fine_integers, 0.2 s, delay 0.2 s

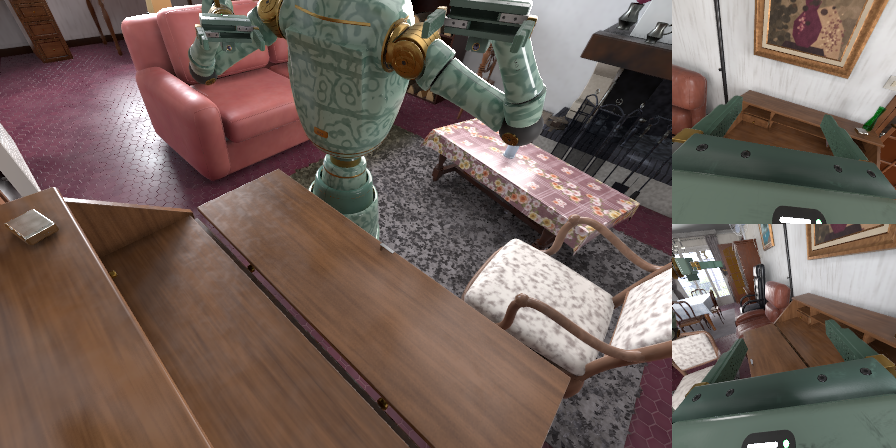R 444 -44 1189, 47 88 -8, 88 -47 7, 110. L 420 455 1301, 99 14 -7, 14 -99 -4, 110. Camera 922 606 1406, -58 -41 -70, -62 78 6
44400,-4358,118914,-16177,-10497,-15571,11000,42034,45486,130060,-22139,-1118,-20508,11000

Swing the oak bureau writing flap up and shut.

44683,-4384,117817,-16147,-10539,-15461,11000,42225,45449,128931,-22139,-1118,-20508,11000
